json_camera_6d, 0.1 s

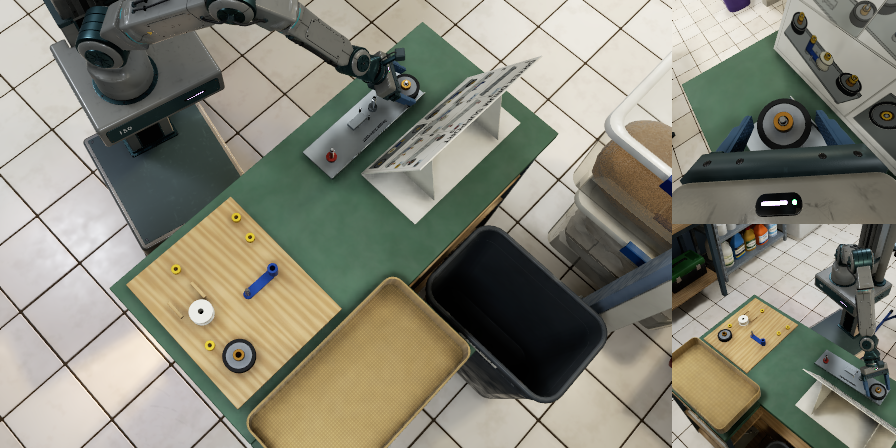R 185 -368 1672, 65 10 75, 22 92 -32, 90. Base. Camera 1486, 4 -34 -94
{"arm": {"position": [0.185, -0.368, 1.672], "rotation": [0.723, -0.374, -0.581, 0.221, 0.922, -0.319], "gripper": 0.090}, "base": [0.000, 0.000, 0.000]}

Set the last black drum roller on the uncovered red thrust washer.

{"arm": {"position": [0.181, -0.369, 1.647], "rotation": [0.724, -0.368, -0.583, 0.212, 0.923, -0.320], "gripper": 0.094}, "base": [0.000, 0.000, 0.000]}
